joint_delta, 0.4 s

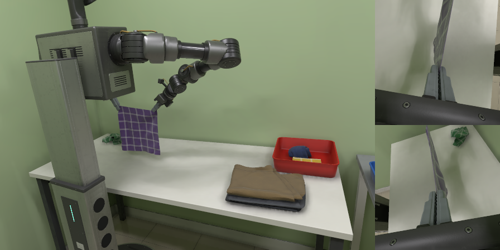R joints 81 50 -114 133 -22 -7 -116, 351 -100 313, -2 76 -65, 100 2 0, 2. L joints 82 49 -100 138 -54 -13 81, 351 159 307, 0 -47 -88, -100 0 0, 2. Torso joints 930. Base. Camera -743 -928 636, 83 48 -30, 48 -87 -8

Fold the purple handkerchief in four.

R439516472535547434438498 L463489477548496423526498 B500500500
